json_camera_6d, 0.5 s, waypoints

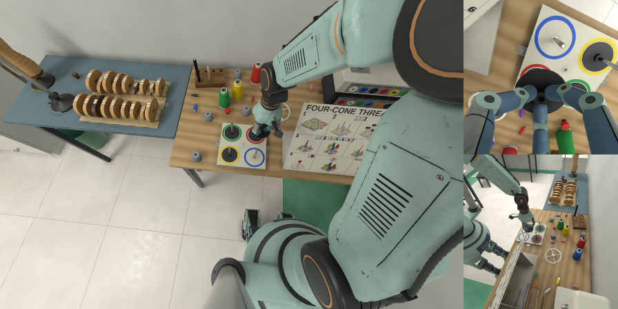R 114 -98 657, 0 36 93, -97 -22 9, 13, tips 0 -14 146, 12 8 145, -14 8 146. Base. Camera 740, 0 -36 -93
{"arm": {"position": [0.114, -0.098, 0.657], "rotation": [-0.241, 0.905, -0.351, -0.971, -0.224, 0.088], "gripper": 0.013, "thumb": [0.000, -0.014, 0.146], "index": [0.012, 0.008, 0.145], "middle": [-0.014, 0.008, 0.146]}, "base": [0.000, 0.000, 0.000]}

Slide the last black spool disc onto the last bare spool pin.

{"arm": {"position": [0.099, -0.036, 0.649], "rotation": [-0.192, 0.912, -0.363, -0.981, -0.177, 0.074], "gripper": 0.000, "thumb": [0.000, -0.003, 0.140], "index": [-0.002, 0.001, 0.138], "middle": [0.002, -0.002, 0.137]}, "base": [0.000, 0.000, 0.000]}
